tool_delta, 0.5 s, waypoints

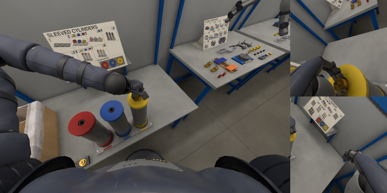R 359 137 380, 0 100 -1, -70 0 71, 96, tips 15 -32 111, 21 124 112, 4 125 112, -12 126 109, -30 121 88. L -41 433 303, -1 100 0, -45 -1 -89, 26, tips 17 -27 124, 23 -67 125, 6 -69 125, -10 -40 63, -21 -39 57. Base. Head 0 55. Camera 1505, 0 82 57, 100 0 0

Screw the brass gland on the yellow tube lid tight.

R499500500t500500500m500500500r500500500l500500500 L500500500501501574485t499482495i499510498m500511496r500500495l501499497 B500500500
